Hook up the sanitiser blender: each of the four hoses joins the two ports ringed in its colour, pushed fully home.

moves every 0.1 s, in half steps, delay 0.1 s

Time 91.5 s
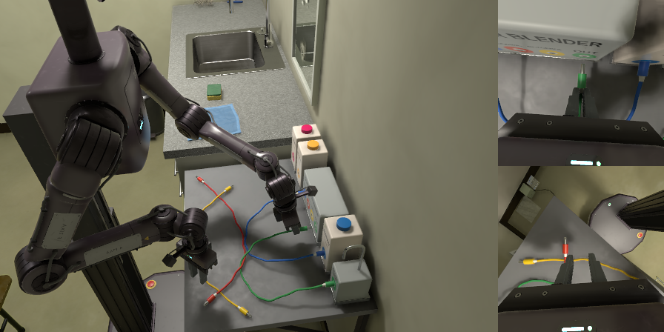C542 R453746403494599492421500561027e379679370 L527753449525597503513500401007e447680503

hold
hold
hold
L504496502501504498500
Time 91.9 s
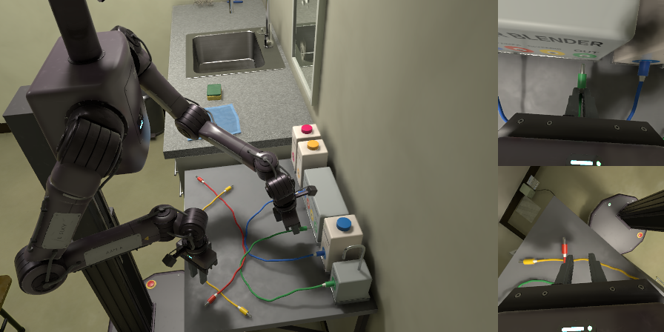C542 R453746403494599492421500561027e379679370 L527753449525597503513500401007e447680503

L510494503501506498500
L512496504
L512498504
L512498504
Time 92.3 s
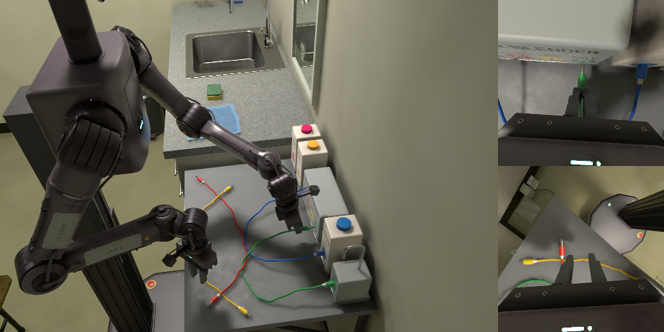C542 R453746403494599492421500561027e379679370 L529753449526597503510500401007e448679502

L513496502
L514496503499500497500
L518496504
L524494505500500496500
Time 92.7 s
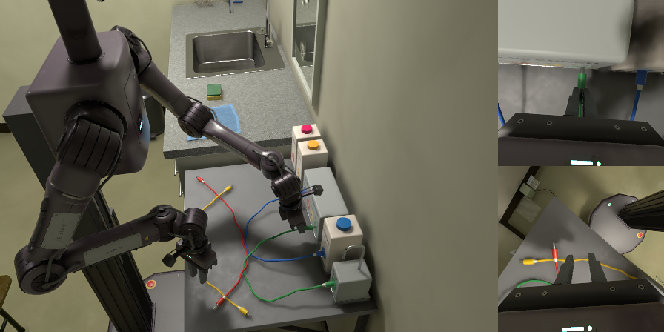C542 R453746403494599492421500561027e379679370 L532753449526597503510500401007e450677501

L529494505
L530494506499500493500
L538492505
L544492506
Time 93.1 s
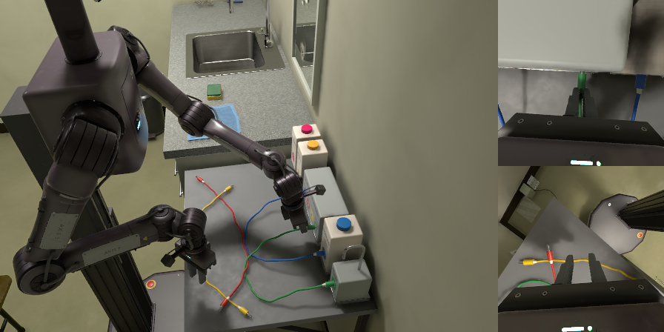C542 R452746403494599492421500561027e379679370 L533753450526596503509501400007e452675499

L547490508500498491500
L544488506499498488500
hold
hold
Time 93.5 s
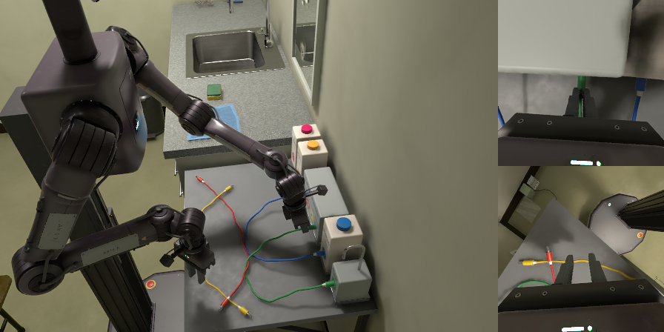C542 R452746403494599492421500561027e379679370 L534753450525597504509501400007e453673498

hold
L527492504497498492500
L512494504498498495500
L502494501497498496500
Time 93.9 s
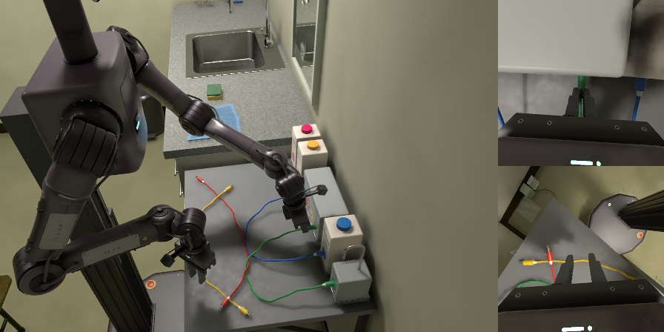C542 R453746403494599492421500561027e379679370 L535753450526597503509501400007e453674498

L493496501
L493496501499498497500
L493496501500500500519
L496496500500500500500
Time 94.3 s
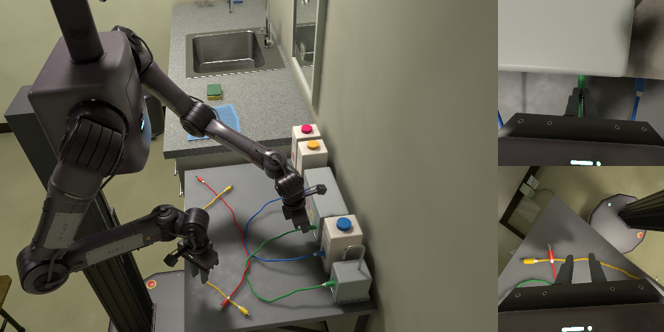C542 R454747403493599492421500561027e379679370 L535753450526596503510500401007e451676500

hold
L497496501
hold
hold
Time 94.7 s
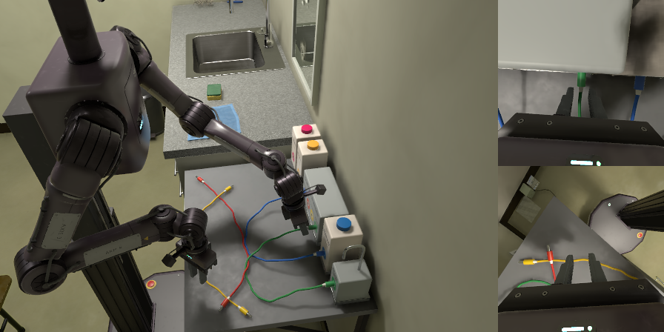C542 R453746403494599492421500561027e378679370 L534753449526596503510500400026e451676500

hold
hold
hold
L494492504
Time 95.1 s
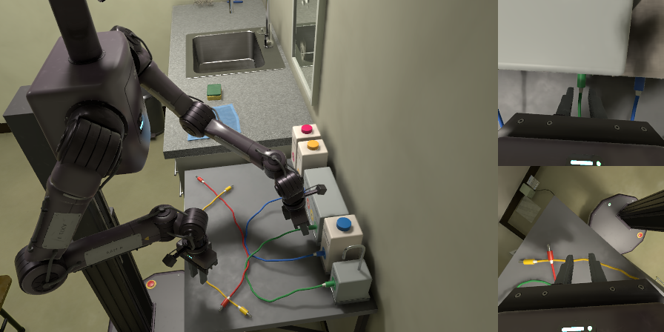C542 R453747403493599492421500561027e379679370 L534753449526596503510500400026e451676500

L488484505
L471472514500498500500
L450462529500492500500
L427464549500484500500
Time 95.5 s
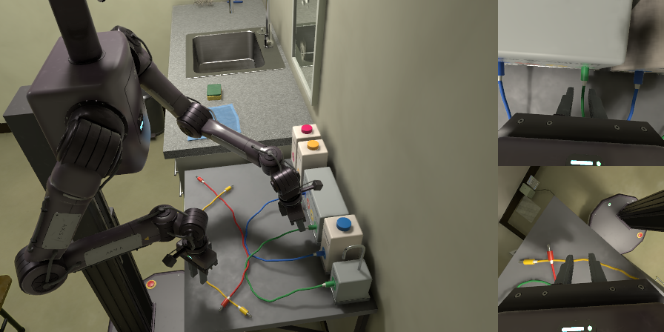C542 R453747403493599492421500561027e379679370 L530748451526596503511500401026e448679503

L410470560499476502500
L402478567499470502500
L404484568501468503500
L404490568500466504500
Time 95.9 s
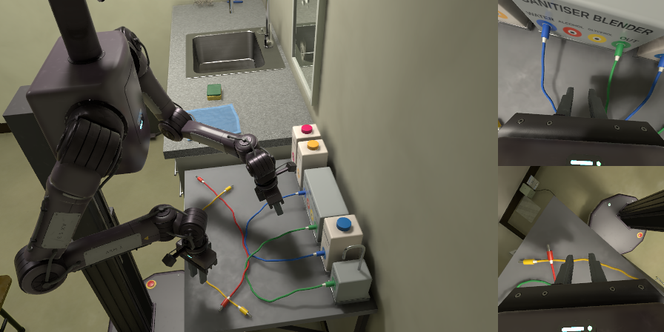C542 R453746403494599492421500561027e379679370 L511742464525597507530499404026e430690513

L403494570498464504500
L403496570499464502500
L403496570501464503500e410502538
L403498570501466503500e409494535
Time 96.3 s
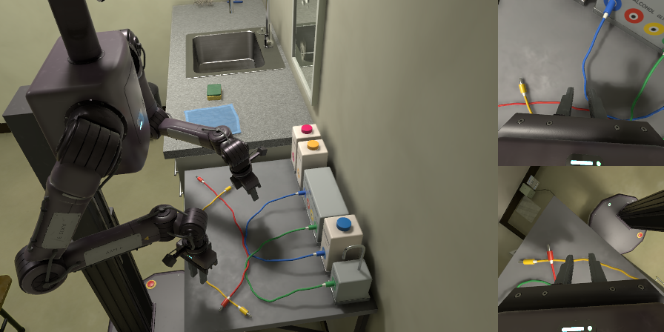C542 R453746403493599492421500561027e379679370 L490741479520597512553499416026e409694522

L403502570499468502500
L406508567499470502500
L415512563499472502500
L438518549499478502500
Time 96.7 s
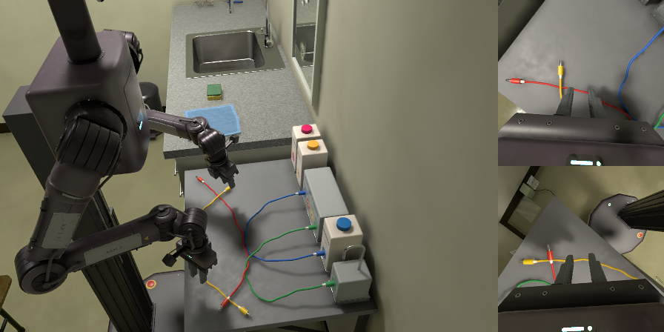C542 R453746403494599492421500561027e379679370 L470742494516597516572499431026e388690532

L460524536499486502500
L479522519500492500500
L495514506500496500500
L499506502
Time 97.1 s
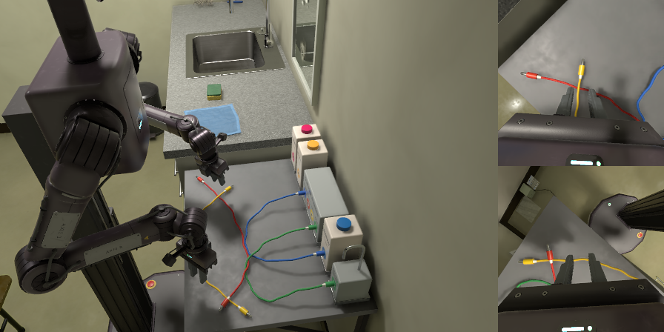C542 R453746403494599492421500561027e379679370 L462746501514598517578499438026e380685539

hold
hold
hold
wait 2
L499500497
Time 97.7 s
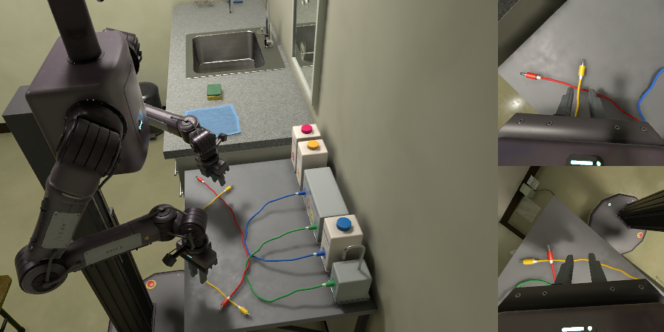C542 R453746403494599492421500561027e379679370 L462747501514598516579499438026e380685539

L500500496
hold
hold
hold
L497516505499502502500
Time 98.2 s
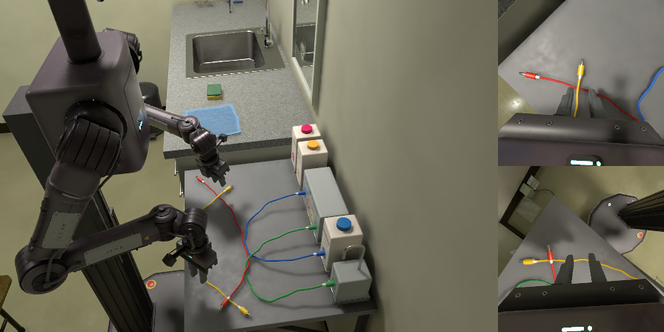C542 R453746403494599492421500561027e379679370 L463747500514598517579499438026e380685539

L499536511497506505500
L503554513496510504500
L505564512494510504500
L504558511496506503500
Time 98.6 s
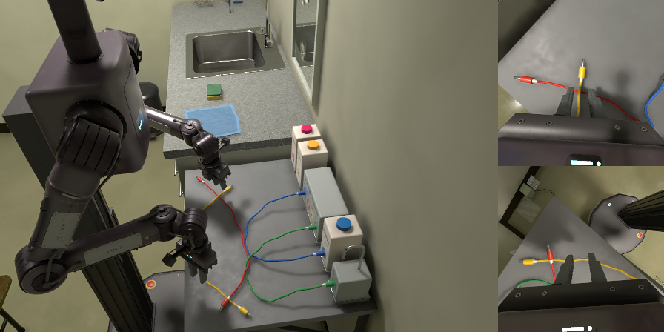C542 R453746403494599492421500561027e379679370 L463754502512598514576500435026e381686538

L504542506
L501524503
L500512500
hold
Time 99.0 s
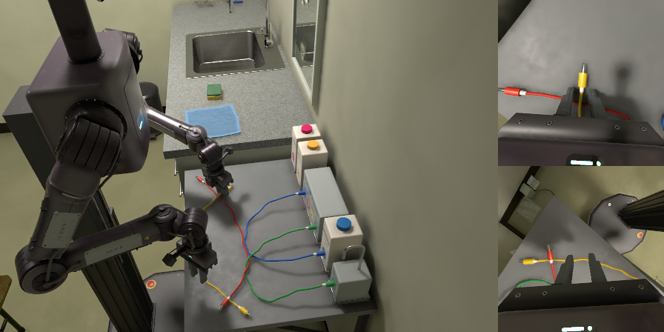C542 R453746403494599492421500561027e379679370 L464764504510599512574501433026e384686540

hold
hold
L497498501500500500474
hold
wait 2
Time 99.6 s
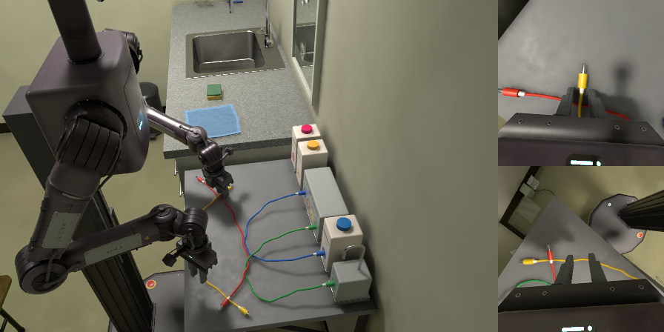C542 R453746403494599492421500561027e379679370 L464765504511599512574500433026e384686540

hold
hold
L498496499
L498492499
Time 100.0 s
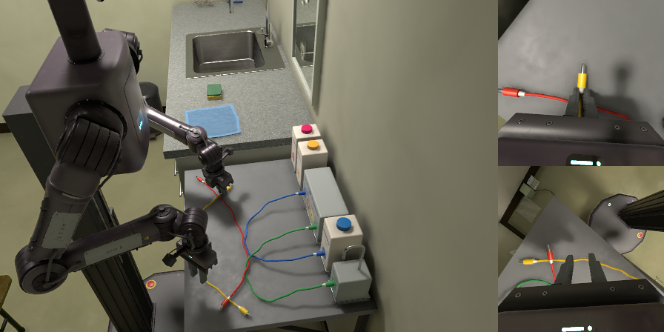C542 R453746403494599492421500561027e379679370 L464765504511599512574500433007e384686540

L502476501500504500500
L508456502501508498500
L529442505501518498500
L560438510504532497500
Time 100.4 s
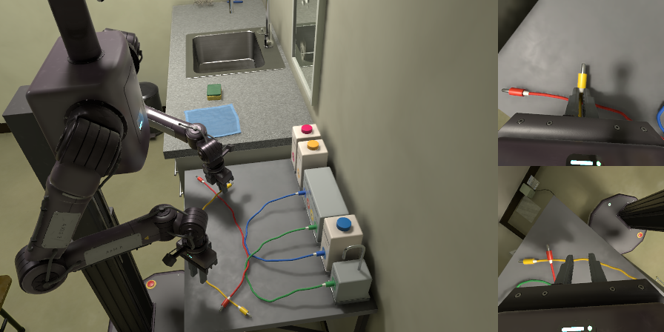C542 R453746403494599492421500561027e379679370 L465759504512599512572500431007e382686538

L587446514504540496500
L601462517504544496500
L607480518503546495500e588518479
L612492518504546493500
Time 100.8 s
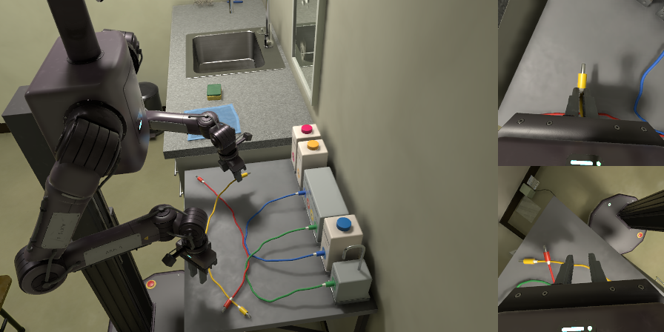C542 R453746403494599492421500561027e379679370 L482748507517598510550500413007e390692527

L608502520501542494500
L605514518501538494500
L589520513501528494500
L568522511500516496500
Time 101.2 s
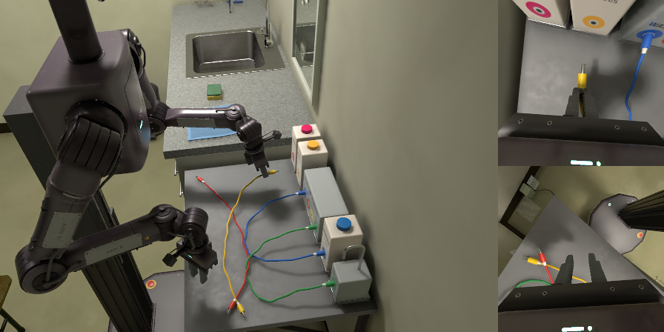C542 R453746403493599492421500561027e379679370 L507749511524597505520500402007e412691530

L541520507
L521514504
L509506500
L506500501
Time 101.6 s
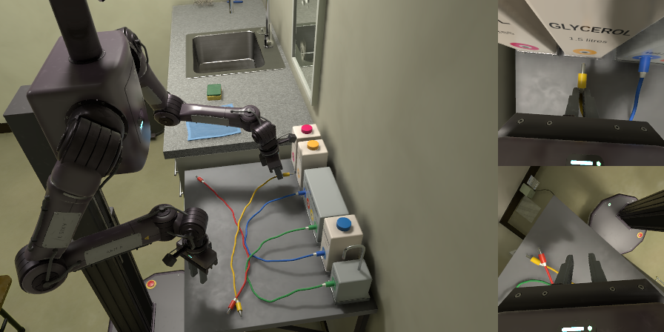C542 R453746403493599492421500561027e379679370 L518754513526597503512500401007e421689533

hold
L500500500
hold
hold
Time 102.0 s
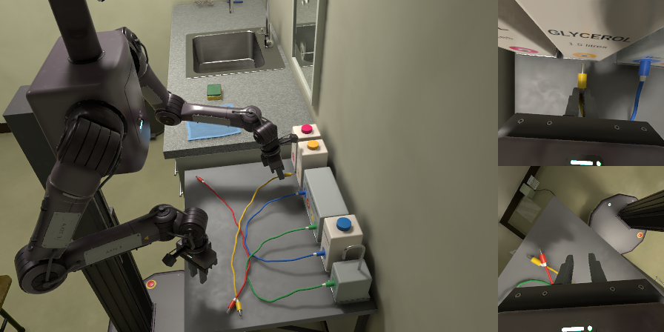C542 R453746403494599492421500561027e379679370 L519754513526597503513500401007e422688533

hold
L502496501501502503500
L508492502
L513494502
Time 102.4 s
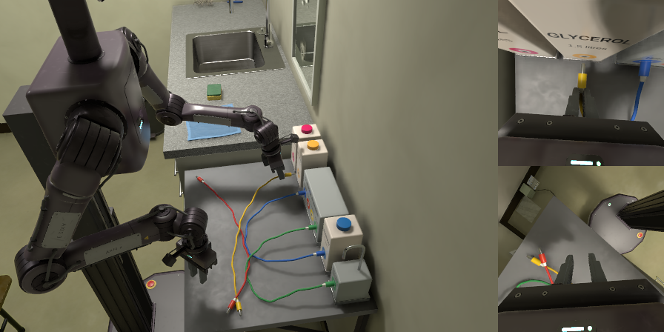C542 R453746403494599492421500561027e379679370 L520754513525597503512500401007e423688533

L513496502
L513498502
L513498502
L509498500
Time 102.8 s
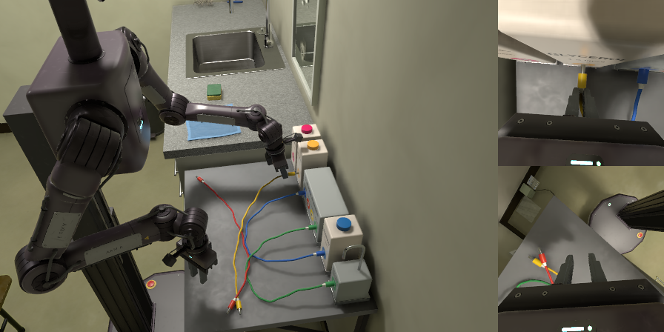C542 R453746403494599492421500561027e379679370 L523753513525597503512500401007e426687532

hold
hold
hold
L510496503
L517496502500500496500
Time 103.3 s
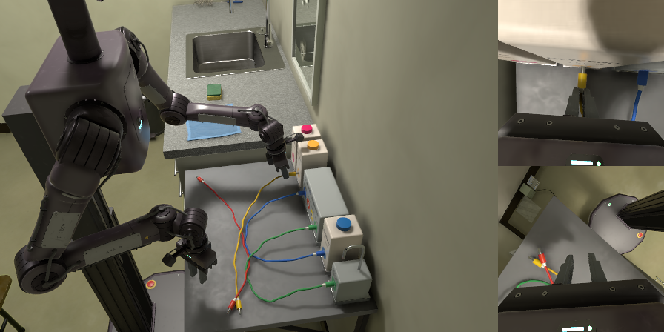C542 R453746403494599492421500561027e379679370 L523753513524597503512500401007e427687532

L523494503501500494500
L525494504
L530492503501500494500
L536490504
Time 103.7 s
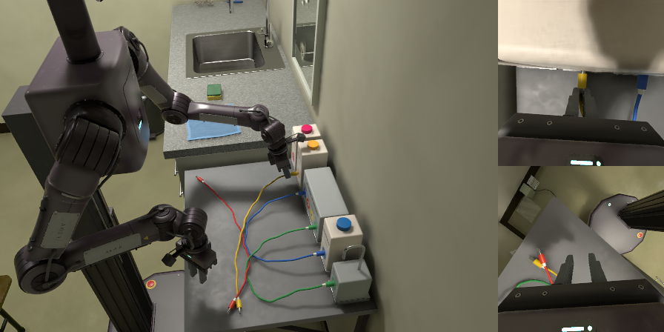C542 R453746403494599492421500561027e379679370 L525753514525597504511501401007e429686532

L544490506500498491500
L542492505
L544490506498498490500
hold
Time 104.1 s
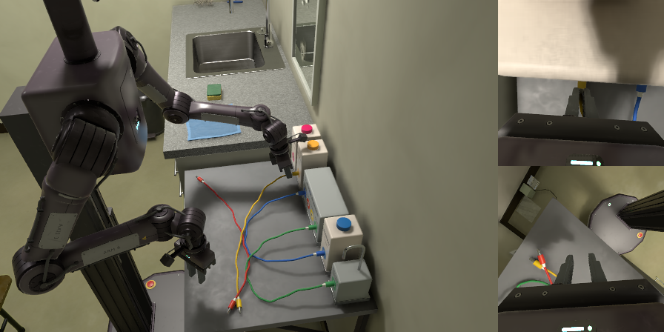C542 R452746403494599492421500561027e379679370 L526753514524597504511502401007e432685531

hold
hold
L527492504497498492500
L511494501498498495500
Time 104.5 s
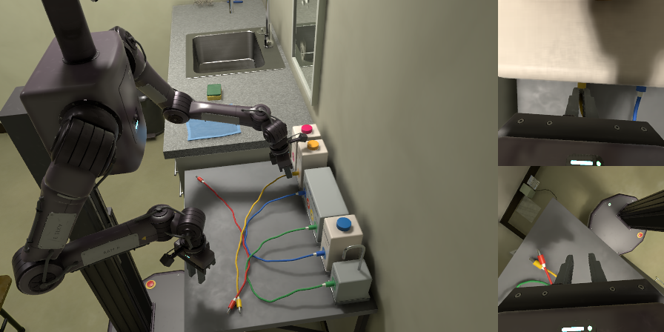C542 R452746403494599492421500561027e379679370 L526753514524597504510501401007e432685531

L500496500500498496500
L494496499499498497500
L494498499
L494498499500500500519
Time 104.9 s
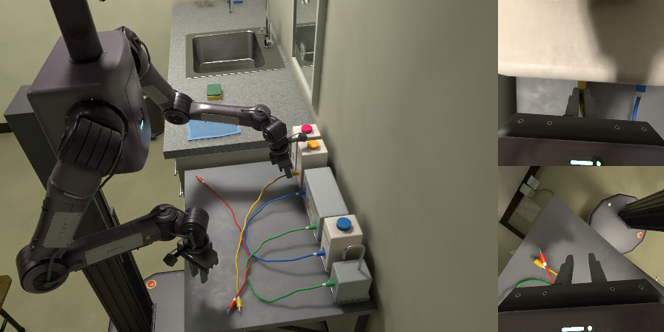C542 R454747403493599492421500561027e379679370 L526753514525597503511500401007e429686531

L496498498500500500500
hold
L496498498
hold
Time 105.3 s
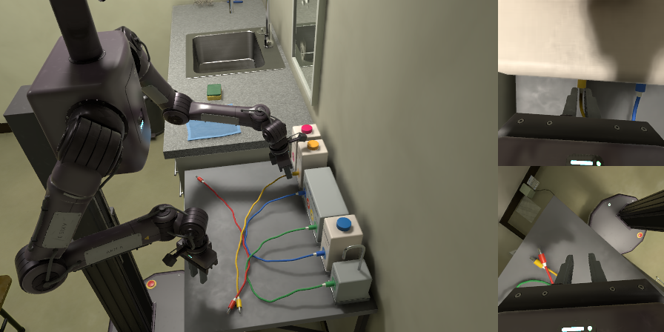C542 R453746403493599492421500561027e379679370 L526753514525597503511500401019e429686531

hold
hold
hold
hold
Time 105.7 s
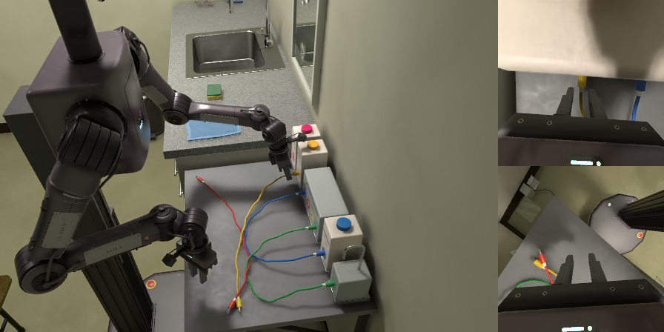C542 R453746403493599492421500561027e379679370 L526753514525597503511500401026e429686531

R507500490499498502494
R521500479497494501500 L497498501
R541500462495488502500
R555502447493484505500
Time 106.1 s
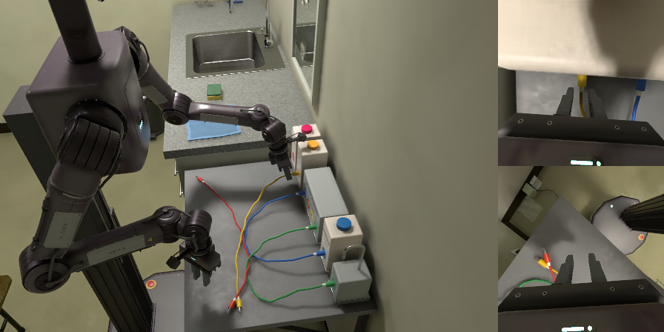C542 R457747400493599490419500558027e380680371 L526753514525597503511500401026e429686531

R562502443493484505500
R557504448491484504500
R544506457494488504500
R531508469495492502500
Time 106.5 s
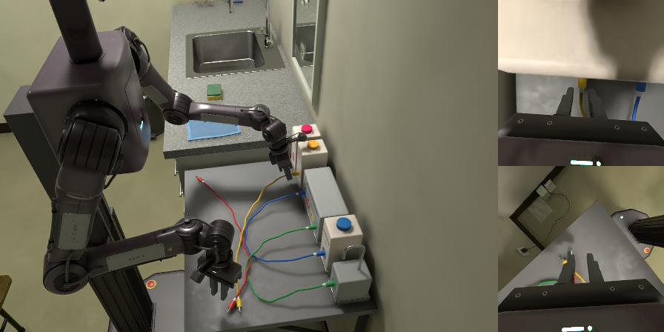C542 R470748388490598483412500548021e389686373 L526753514525597503511500401026e429686531

R517510484
R505508494498498499500
hold
hold
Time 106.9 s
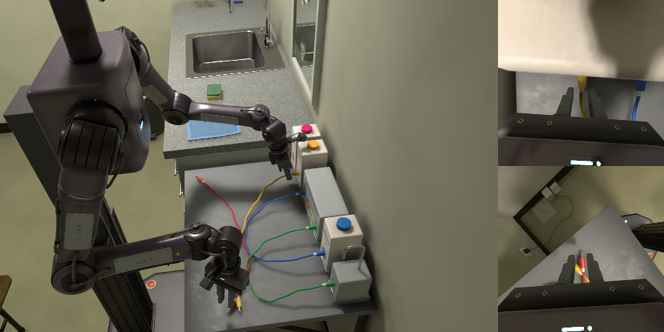C542 R473750385490598481411500545021e393687374 L526753514525597503511500401026e429687531

hold
hold
R498506499
R498512499
R499522502501498498500
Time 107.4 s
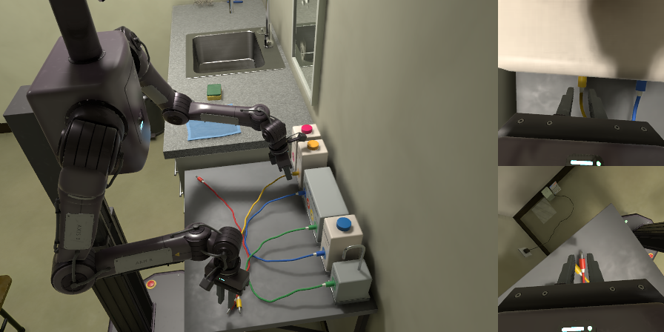C542 R473751385490598481411500545021e393687374 L526753514525597503511500401026e429687531

R499530502
R497536501
R499536502
R502536505
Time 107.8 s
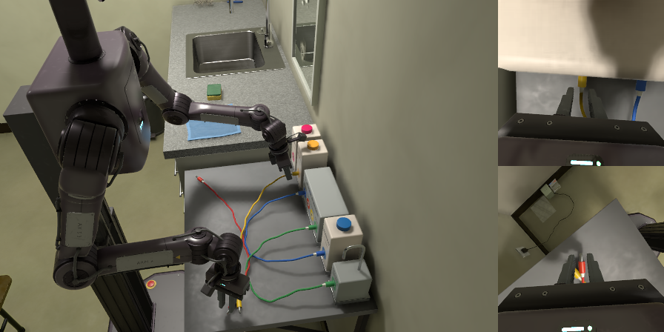C542 R473758385491598481410500545021e392688378 L526753514525597503511500401026e429687531

R506534510
R510522521
R513510529
R514504531
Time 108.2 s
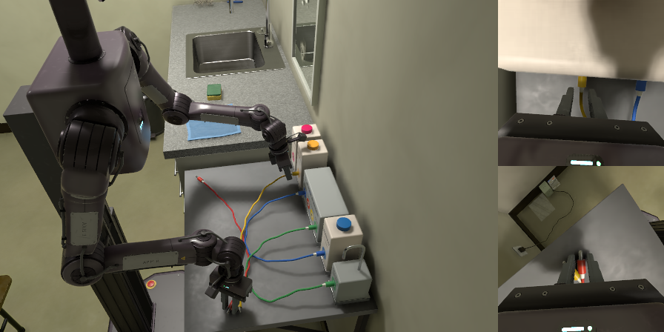C542 R475764388491598481410500545021e395690381 L526753514525597503511500401026e429687531

R514500531
R512500526
R508500520
R505500513
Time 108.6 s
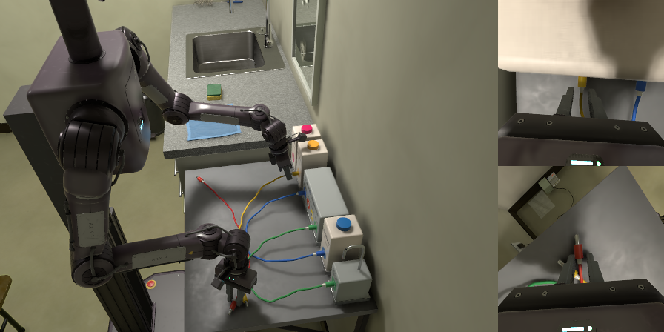C542 R478764395491598481410500545021e400691380 L526753514525597503511500401026e429687531

hold
R499498502
hold
hold
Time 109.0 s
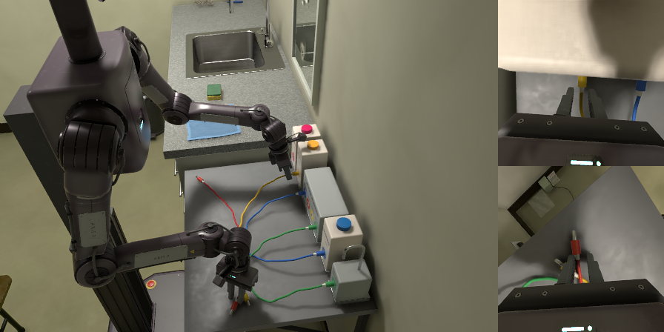C542 R479764396491598481410500545021e401692381 L526753514525597503511500401026e429687531

hold
hold
R497500501500500500480
hold
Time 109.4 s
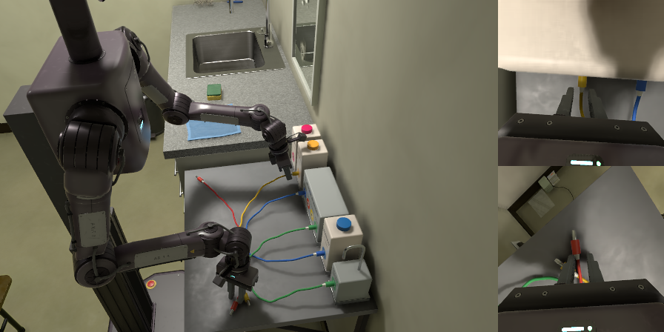C542 R479764396491598481410500545021e401692381 L526753514525597503511500401026e429687531

hold
hold
hold
hold
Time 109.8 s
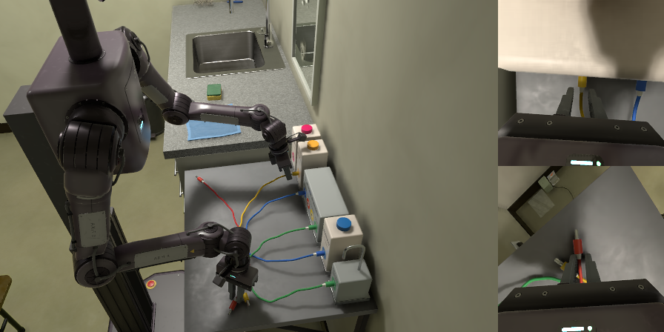C542 R479765396491598481410500545008e401692381 L526753514525597503511500401026e429687531

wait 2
R498498499
R498494499 L496492500
R499486502500498500500 L489482499
R501468512500490500500 L467470499499490502500
